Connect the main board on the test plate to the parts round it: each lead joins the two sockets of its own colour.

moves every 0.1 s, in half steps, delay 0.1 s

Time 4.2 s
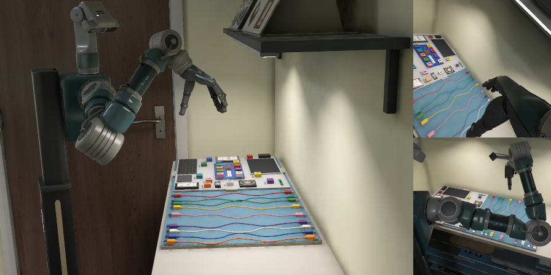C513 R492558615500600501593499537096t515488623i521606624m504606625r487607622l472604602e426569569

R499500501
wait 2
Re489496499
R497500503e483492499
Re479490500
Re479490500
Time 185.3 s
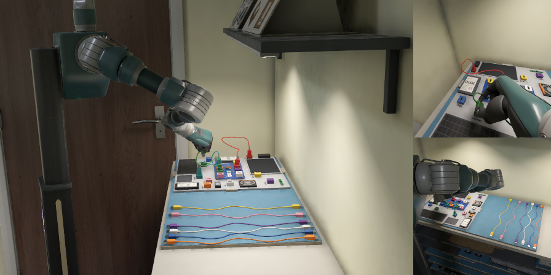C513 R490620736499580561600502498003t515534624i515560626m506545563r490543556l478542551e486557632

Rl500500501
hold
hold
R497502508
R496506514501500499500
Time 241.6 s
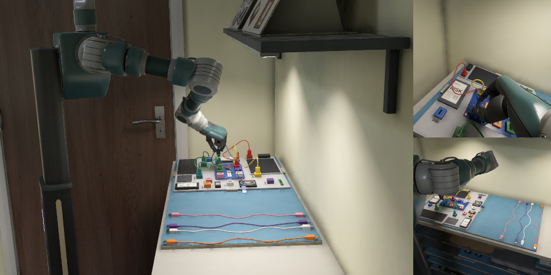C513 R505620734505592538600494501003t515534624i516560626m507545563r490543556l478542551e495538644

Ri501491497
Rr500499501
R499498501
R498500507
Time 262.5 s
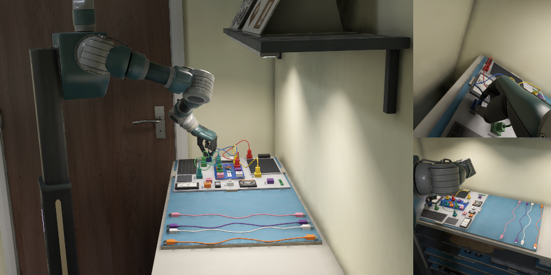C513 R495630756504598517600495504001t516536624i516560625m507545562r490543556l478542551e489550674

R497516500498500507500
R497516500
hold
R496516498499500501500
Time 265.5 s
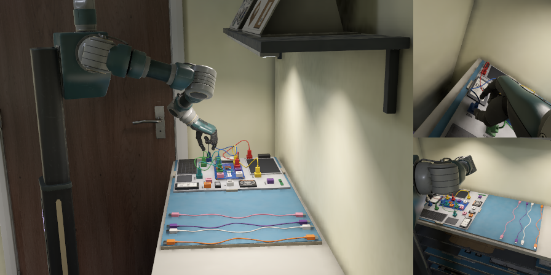C513 R495622756503598517600496504012t515528624i515567625m507543574r491539565l478540558e490546673

R501392486r499501501l501499501e521438476
R506396476e520438463
R511408455e519444446
R516428434e515454427
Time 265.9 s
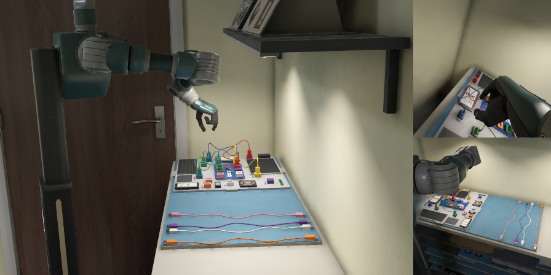C513 R496600752503598518600496505012t515528624i515567625m507543574r490540566l479539559e495534667

R522458413e511468404
R524486401499502501500e503480401
R524500395493508501500e498484405
R524500398489516499500e494486422
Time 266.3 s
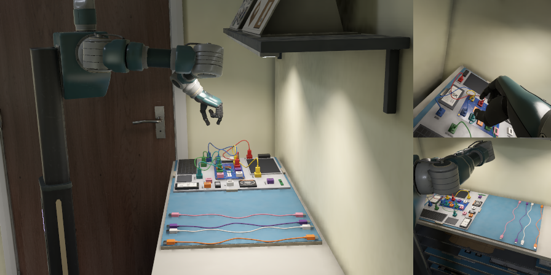C513 R501592733503599517600496503012t515528624i515567625m507543574r490540566l479539560e497527649

R520498399484524501500e492488432
R518498398483528502500e489492437
R517500396483528502500e486492440
R516502395481528503500e485492444
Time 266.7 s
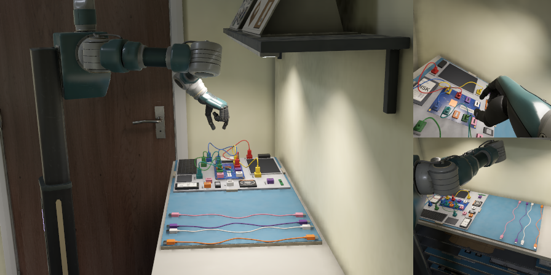C513 R506592710504600506599497487012t515528624i515567625m507543574r490540566l479539560e495524634

R511500396481530506500e484486447
R508498396481532506500
R506498396480534507500
R503498398480534507500
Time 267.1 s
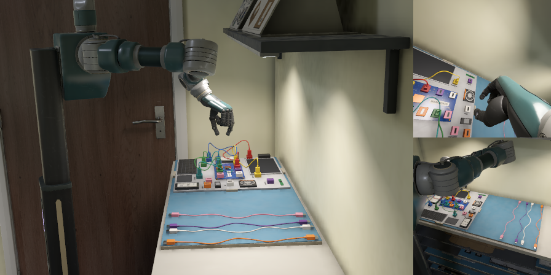C513 R509592687500600493594498466012t515528624i515567625m507543574r490540566l479539560e491522622

R498500399481532509500
R494500401482532510500e476492452
R491500400484532512500
R490498402484534512500
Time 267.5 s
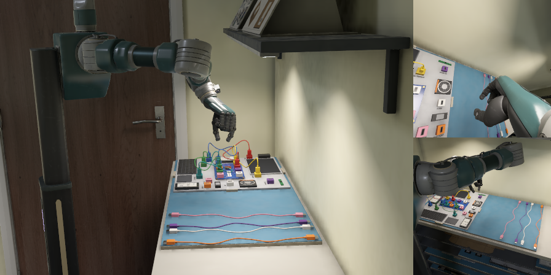C513 R508593668491598483585498448012t515528624i515567625m507543574r490540566l479539560e486521611

R485500403482534513500
R482500406484532515500
R480500405485532516500
R475500404486532515500e462496451
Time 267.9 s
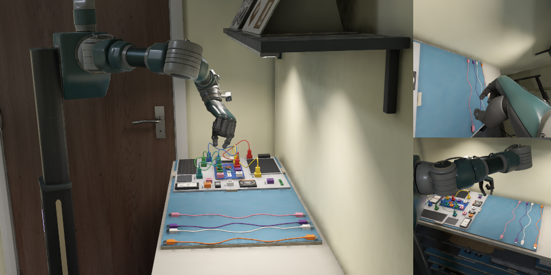C513 R505593645475593475568499427012t515528624i515567625m507543574r490540566l479539560e480521601

R473502401488532516500e459498454
R471506402488532516500e458502457
R467512403489534518500e454506455
R464518403492532518500e455504459
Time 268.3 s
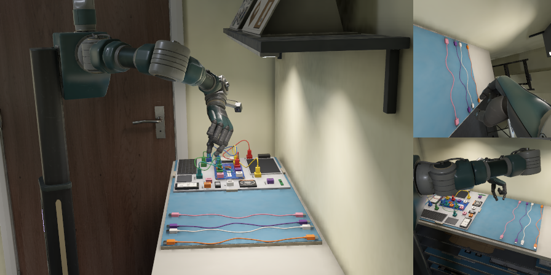C513 R499594624458587476549500413012t515528624i515567625m507543574r490540566l479539560e471521591

R461524403492532518500
R460530402492532518500
R459538403495530518500
R458544406495528518500
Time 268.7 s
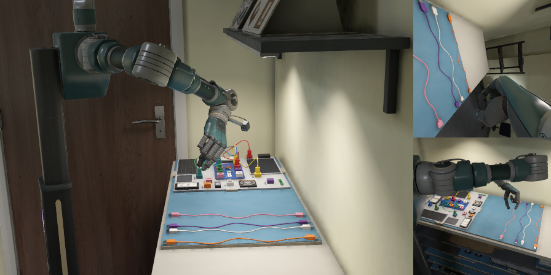C513 R491599604441579484527501404012t515528624i515567625m507543574r490540566l479539560e462522584

R457550410496528517500
R457554413498528515500
R456560415499524514500
R459562421498520513500
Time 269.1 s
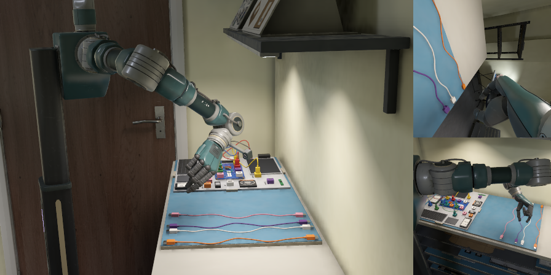C513 R482610585429571496507501400012t515528624i515567625m507543574r490540566l479539560e456524580

R461562430498512507500
R465560437
R470552449500500500500
R475544460
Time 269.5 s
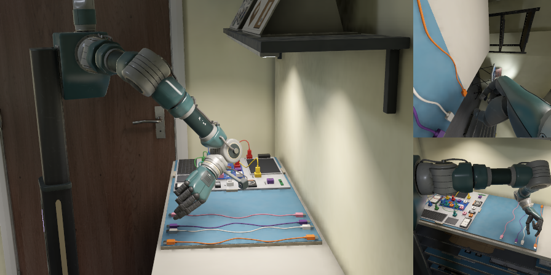C513 R474623571426567501499501400012t515528624i515567625m507543574r490540566l479539560e457527580

R483532472
R487522482
R493510493
R496502498
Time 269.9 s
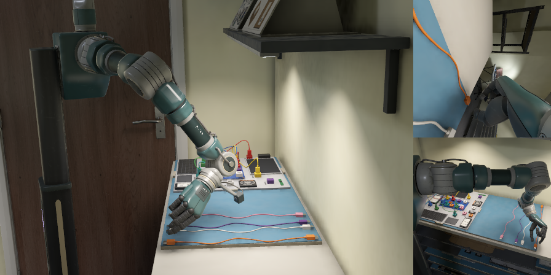C513 R471630565426567501499501400012t515528624i515567625m507543574r490540566l479539560e458529581

hold
hold
R501512501499502499500
R504524502499504499500
R504530502
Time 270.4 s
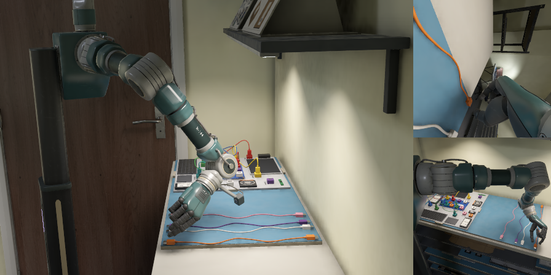C513 R472632565426567502498501400012t515528624i515567625m507543574r490540566l479539560e458530582

R503528500499502499500
R501522501
R499512501
R497504503
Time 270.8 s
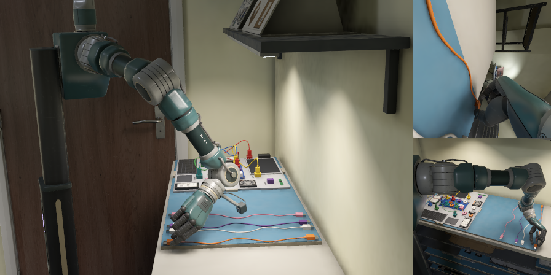C513 R473637565426568502497500400012t515528624i515567625m507543574r490540566l479539560e462534585

R496500501
hold
Rt500503500i500497500
Rt500505500i500495500
Ri500495500
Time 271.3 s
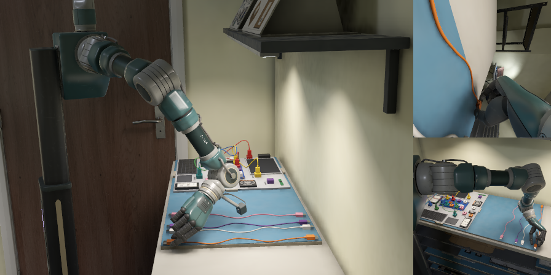C513 R473638565427568502497500400012t515528624i515566625m507543574r490540566l479539560e463534586

Rt500504500i500495500
Rt500504500i500495500
Rt500504500i501494500
Rt501503499i501496499
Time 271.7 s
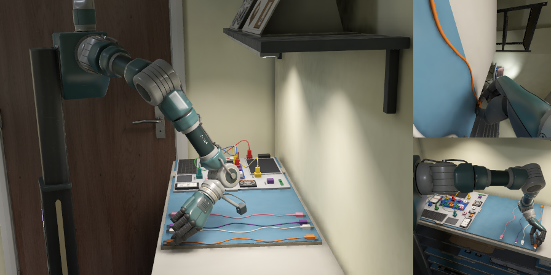C513 R473638565427568502497500400005t515532625i515561626m507543574r490540566l479539560e463534586

Rt501508497i501492497m500500498r500501498l500501498
Rt502512496i502489495m500500497r500500497l501500497
Rt501511496m500500497l501500497
Rt501512496i502488496m500500497r500500497l501500497
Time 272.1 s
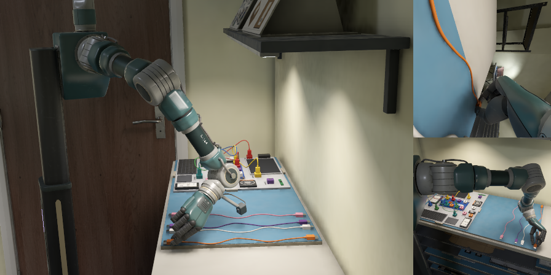C513 R472638565427568502497500400003t515533624i516559625m507543572r490540564l479539558e463534586

Rt501512497m500500497r500500497
Rm500500497l500500498
Rm500500497r500500497l500500498
hold
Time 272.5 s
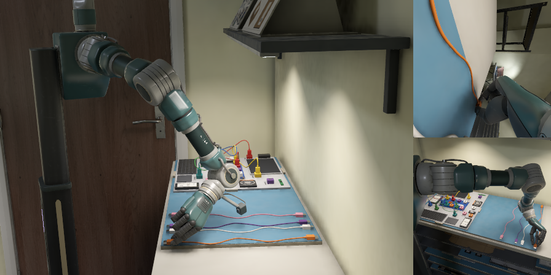C513 R472638565427568502497500400003t515533624i516559625m507543569r490540561l479539555e463534586

R498496504t501514496i502486496m500500497r500501497l500501498
R505482514t502517494i503484494m500500497
R511464530499498499500i503483494r500501498l500501498
R519442551499492493500i503483493m500501498r500501499
